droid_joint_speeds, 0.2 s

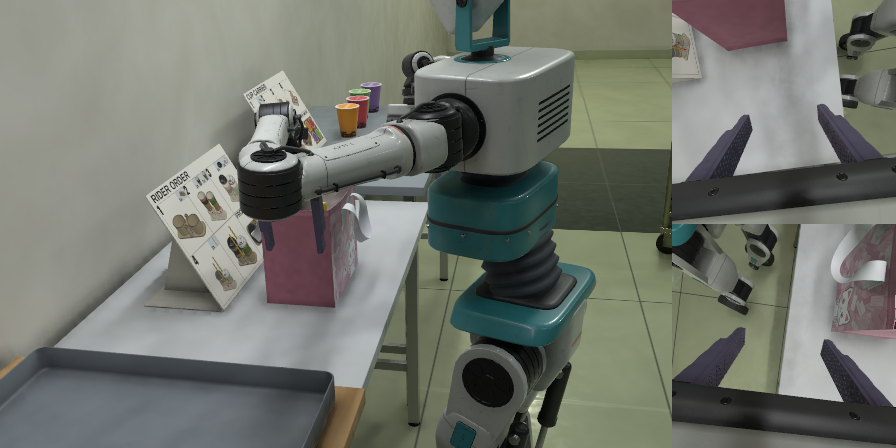R joints 63 70 -57 124 -78 91 -56, 336 -235 219, -10 29 -95, 94 33 0, 104. L joints 86 75 -82 133 -85 81 -13, 342 238 218, 7 -20 -98, -95 -33 0, 90. Torso joints 391. Base. Camera -485 1319 775, 52 -77 -36, -84 -54 -5

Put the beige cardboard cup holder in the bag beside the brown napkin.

done
